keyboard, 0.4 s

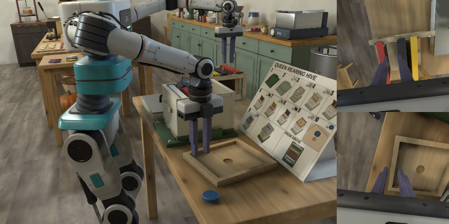R 80 456 868, 0 100 0, 90 0 44, 30. L 284 331 1578, -1 100 0, -96 -1 -27, 27. Base. Camera 529, -1 35 94, 100 4 0

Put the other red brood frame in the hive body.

L> d23 f6 w44
